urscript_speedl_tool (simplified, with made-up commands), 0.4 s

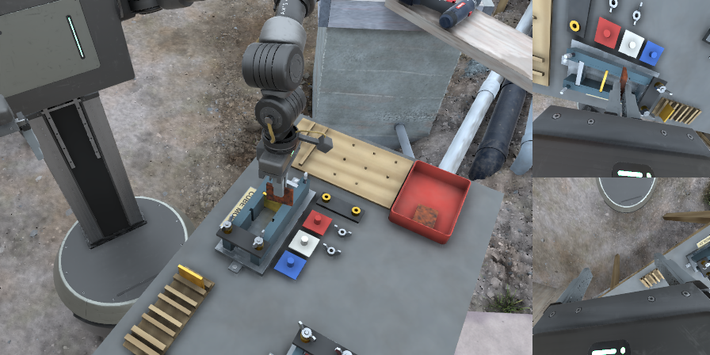R -452 579 513, 0 100 0, 85 0 53, 110. L 35 730 586, 3 100 -9, -38 -7 -92, 5. Base. Camera 1716, 1 76 64, 100 -1 0

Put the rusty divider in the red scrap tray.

right: speedl(in_tool([0.000, 0.000, 0.000, 0.00, 0.00, 0.00]), a=5)
right: rq_move(0)
left: speedl(in_tool([0.141, -0.096, 0.022, -0.27, 0.26, -0.61]), a=5)
left: rq_move(254)
set_base([0.000, 0.000, 0.000])
